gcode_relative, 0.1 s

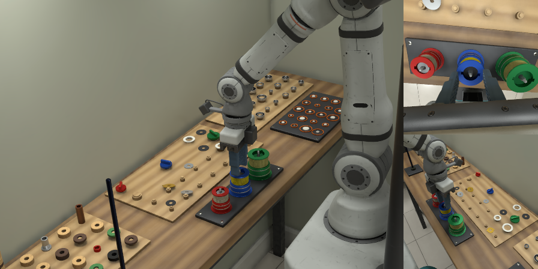R 364 29 86, 1 0 -100, 11 -99 0, 39. Camera -362 1234 994, 49 -71 -50, -84 -53 -7

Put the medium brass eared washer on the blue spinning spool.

G91 G1 X7.4 Y-13.5 Z3.0 A0.0 B0.0 C4.0 S39.0
